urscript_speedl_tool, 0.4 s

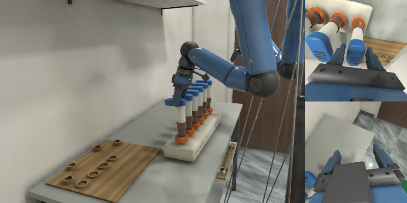R 536 172 1527, -14 71 69, 98 0 19, 94. L 100 286 1013, -20 97 10, -45 0 -89, 58. Base. Camera 542, -1 27 96, 100 5 0

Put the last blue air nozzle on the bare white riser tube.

speedl(in_tool([0.000, 0.000, 0.000, 0.00, 0.00, 0.00]), a=5) # right
rq_move(0) # right
speedl(in_tool([-0.022, 0.000, -0.060, 0.00, -0.01, 0.00]), a=5) # left
rq_move(99) # left
set_base([0.000, 0.000, 0.000])
